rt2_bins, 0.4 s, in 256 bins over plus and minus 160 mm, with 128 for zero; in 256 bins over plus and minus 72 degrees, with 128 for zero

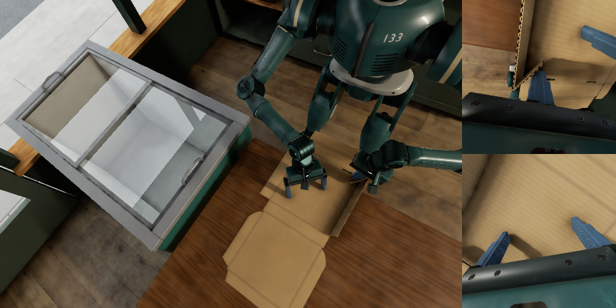R 487 32 837, 24 26 -94, 72 -69 0, 110. L 360 148 853, 9 -27 -96, -1 -96 27, 0. Base. Camera 772 148 1800, -24 -40 -88, -57 80 -20

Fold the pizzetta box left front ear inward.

0 128 128 128 128 128 128 0 140 125 162 128 128 128 253 128 128 128
